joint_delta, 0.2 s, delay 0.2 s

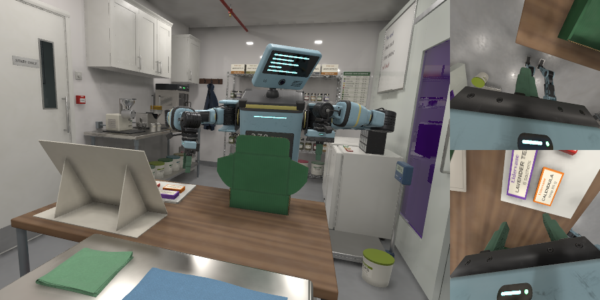R joints 104 51 -84 93 83 -93 103, 533 -320 994, 5 -6 -100, -88 -48 -2, 71. L joints 114 58 -84 129 99 -97 72, 366 238 1058, -1 0 -100, 0 -100 0, 0. Torso joints 466. Base. Camera 1628 86 1280, -96 -21 -17, -22 97 4

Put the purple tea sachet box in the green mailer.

R497512497376525516539500 L499500499499499501499501 B500500500
